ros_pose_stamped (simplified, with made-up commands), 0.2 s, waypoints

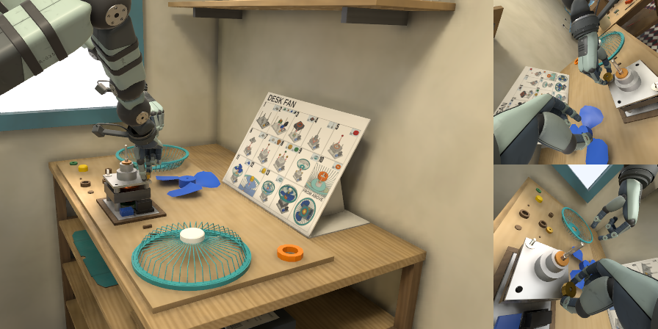R 478 36 103, 0 0 -100, 64 77 0, 12, tips 12 23 104, 14 59 105, 6 36 56, -8 34 50. L 532 164 163, 0 0 -100, -49 87 0, 14, tips 13 -21 105, 13 -58 106, 5 -37 62, -8 -34 55. Base. Camera 123 -1003 469, 50 81 -30, 86 -51 4
right_pose: {position: {x: 0.4782, y: 0.0356, z: 0.1028}, orientation: {x: -0.337, y: -0.941, z: 0.001, w: 0.001}}
right_gripper: {position: 0.0120}
right_thumb: {thumb_x: 0.0117, thumb_y: 0.0229, thumb_z: 0.1043}
right_index: {index_x: 0.0137, index_y: 0.0586, index_z: 0.1051}
right_middle: {middle_x: 0.0056, middle_y: 0.0364, middle_z: 0.0559}
right_ring: {ring_x: -0.0082, ring_y: 0.0340, ring_z: 0.0501}
left_pose: {position: {x: 0.5324, y: 0.1641, z: 0.1633}, orientation: {x: 0.256, y: -0.967, z: -0.002, w: 0.000}}
left_gripper: {position: 0.0140}
left_thumb: {thumb_x: 0.0130, thumb_y: -0.0207, thumb_z: 0.1045}
left_index: {index_x: 0.0131, index_y: -0.0576, index_z: 0.1055}
left_middle: {middle_x: 0.0054, middle_y: -0.0368, middle_z: 0.0624}
left_ring: {ring_x: -0.0083, ring_y: -0.0337, ring_z: 0.0554}
base: {forward: 0.0000, left: 0.0000, turn_left: 0.000}

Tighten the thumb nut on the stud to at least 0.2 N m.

right_pose: {position: {x: 0.4787, y: 0.0362, z: 0.1029}, orientation: {x: -0.098, y: -0.995, z: 0.002, w: 0.002}}
right_gripper: {position: 0.0105}
right_thumb: {thumb_x: 0.0115, thumb_y: 0.0243, thumb_z: 0.1047}
right_index: {index_x: 0.0131, index_y: 0.0573, index_z: 0.1050}
right_middle: {middle_x: 0.0056, middle_y: 0.0369, middle_z: 0.0558}
right_ring: {ring_x: -0.0082, ring_y: 0.0339, ring_z: 0.0502}
left_pose: {position: {x: 0.5323, y: 0.1645, z: 0.1632}, orientation: {x: 0.256, y: -0.967, z: -0.002, w: 0.000}}
left_gripper: {position: 0.0137}
left_thumb: {thumb_x: 0.0130, thumb_y: -0.0208, thumb_z: 0.1045}
left_index: {index_x: 0.0131, index_y: -0.0575, index_z: 0.1055}
left_middle: {middle_x: 0.0054, middle_y: -0.0369, middle_z: 0.0626}
left_ring: {ring_x: -0.0083, ring_y: -0.0338, ring_z: 0.0547}
